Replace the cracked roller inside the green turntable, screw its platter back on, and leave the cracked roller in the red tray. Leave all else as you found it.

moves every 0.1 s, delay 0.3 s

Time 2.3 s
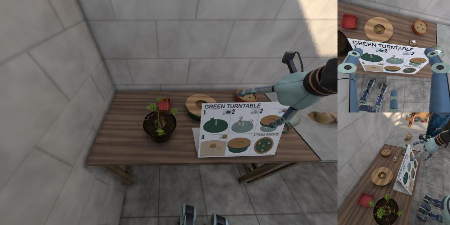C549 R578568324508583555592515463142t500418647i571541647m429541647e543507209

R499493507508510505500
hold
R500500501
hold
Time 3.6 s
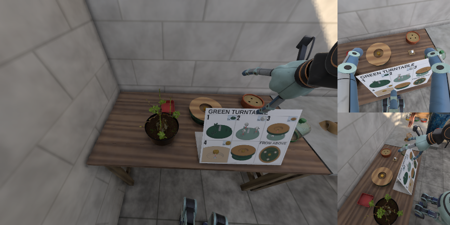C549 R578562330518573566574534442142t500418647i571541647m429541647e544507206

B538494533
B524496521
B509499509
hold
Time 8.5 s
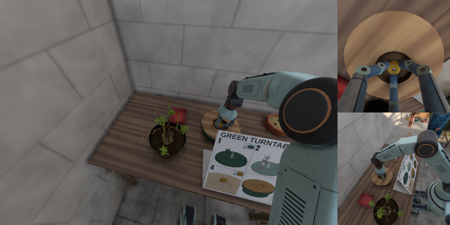C549 R572641350500600500506500400025t500481647i518511647m481511647e559534277

hold
Ri472484481
hold
Ri472483481
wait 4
R501498499m529487482
hold
hold
R501499500500477500500
R501499500500453500500
R500498499500444500500i475481481m530488481
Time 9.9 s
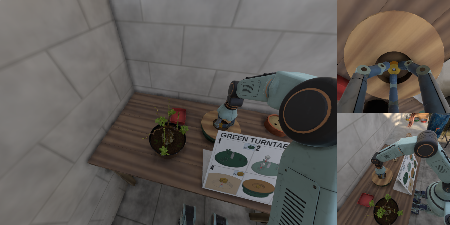C549 R572642350500600500506500400022t500482646i517510646m483509646e559534277

R499498499499444500500i479477482m533491480
R499498499499444500500i482474482m534494480
R500498499500443500500
R500499500500443500500
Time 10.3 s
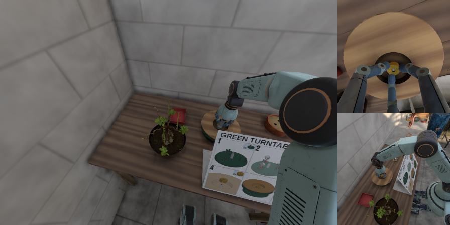C549 R572642350500600500564500424022t500482646i511515645m480505646e559534277

R500499501500443499500i476479481m527487483
R500499501500444500500
R500499501500444500500i473480481m523484484
R500499502500444500500
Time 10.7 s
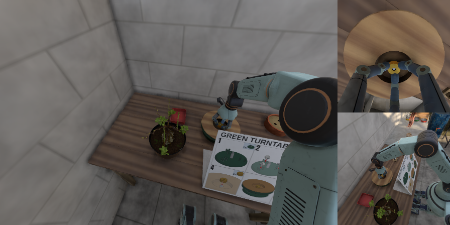C549 R572642350500600499600500497021t500482646i518510646m487512645e559534277

R499499501500445500500
R499499501500445500500
R499499501500444500500
R499499501500443500500t500522488i473480480m522484484
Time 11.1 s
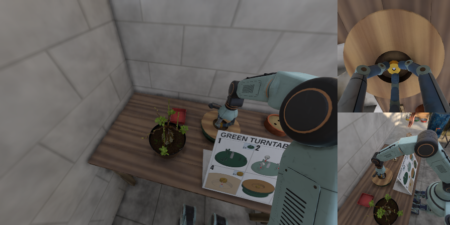C549 R572642350500600500576500565021t500481646i518510646m487512645e559534277

R499499500500445499500
R499499500500445499500
R499499500500444500500
R499499499500444500500m522483485
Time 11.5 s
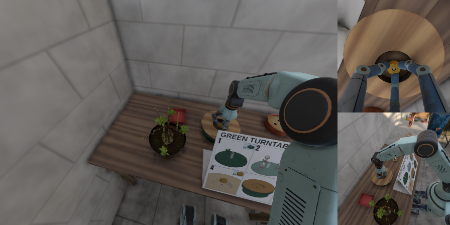C549 R572641350500600500502500600021t500481646i518510646m487511645e559534277

R499499499500444499500
R499499499499444499500
R500499499499444500500
R500499499500444500500m522482484
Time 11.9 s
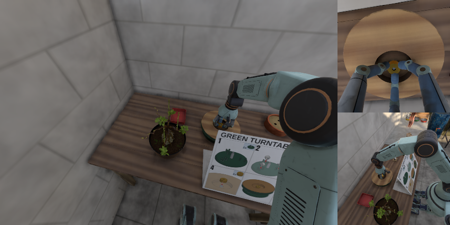C549 R572641350500600500428500569021t500481646i517510646m486511645e559534277

R500499499500444500500
R501499499500444499500
R501499499500444499500
R501499499500444500500
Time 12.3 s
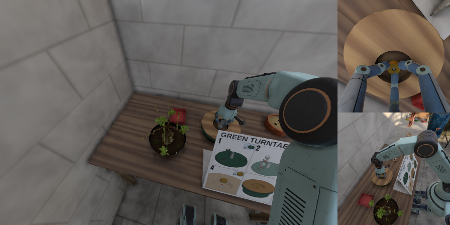C549 R572641350500600500402500482021t500481646i517510646m486511646e559534277

R501499500499448500500t500518491i479485486m517487489
R501499500500467500500t500506497i493494496m506495497
Rt500499500i501500500m499501500
Rt500497500i503501500m498502500
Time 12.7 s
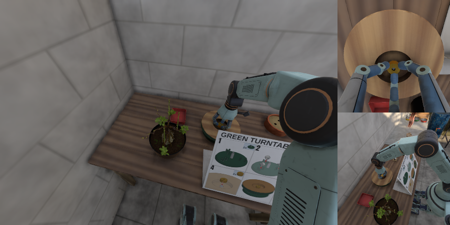C549 R572641350500600500447500415021t500481646i517510646m485510646e559534277

Rt500496500i505502500m497503500
Rt500494500i506502500m494503500
Rm494502500
Ri502501500
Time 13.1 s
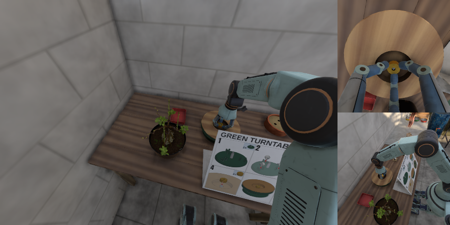C549 R572641350500600500465500406026t500479646i518512647m483511646e559534277

R500500500500504500500m498500500
R500500500500523500500
R500500500500544500500
R500500500500553500500
